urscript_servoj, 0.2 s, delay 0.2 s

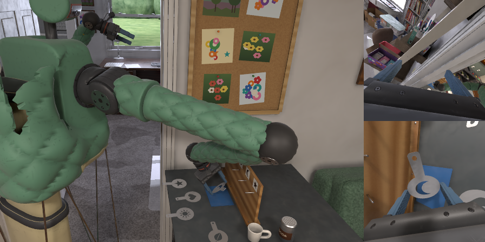R joints 16 85 -63 134 23 -82 13, 416 -539 889, 22 -50 -84, -75 46 -47, 77. L joints 63 39 -28 139 -108 79 54, 578 59 1490, 53 -74 -42, -65 -67 37, 110. Torso joints 842. Camera -594 -848 1663, 82 41 -40, 46 -89 3
servoj([0.2803, 1.4901, -1.1001, 2.3357, 0.3975, -1.4362, 0.2195]) # right
rq_move(77) # right
servoj([1.0908, 0.6724, -0.4828, 2.4342, -1.8866, 1.3821, 0.9368]) # left
rq_move(0) # left
set_torso([0.842])

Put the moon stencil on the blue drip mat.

servoj([0.2765, 1.5360, -1.0702, 2.3110, 0.5091, -1.2268, 0.4364]) # right
rq_move(90) # right
